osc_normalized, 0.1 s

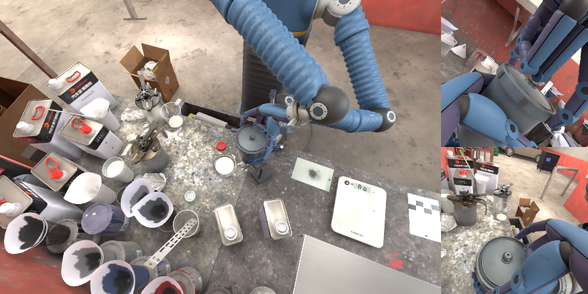R 801 104 265, 38 -25 -89, -60 -80 -3, 68, tips 16 -11 143, 17 107 142, 7 37 65, -9 36 58. L 816 67 212, 69 -72 -3, -72 -69 -2, 101, tips 15 29 136, 23 -91 141, 6 -82 144, -10 -87 139. Camera 1108 157 834, -38 -23 -89, -37 93 -7

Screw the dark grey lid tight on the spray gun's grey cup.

[0.000, 0.000, -0.006, 0.020, 0.034, 0.111, -0.23, 0.005, -0.007, 0.002, 0.002, 0.027, -0.001, 0.000, 0.000, 0.000, 0.000, 0.000, 0.000, 0.000, 0.000, 0.000, 0.000, 0.000, 0.000, -0.48, 0.000, 0.000, 0.000, 0.000, 0.000, 0.000, 0.000, 0.000, 0.000, 0.000, 0.000, 0.000]
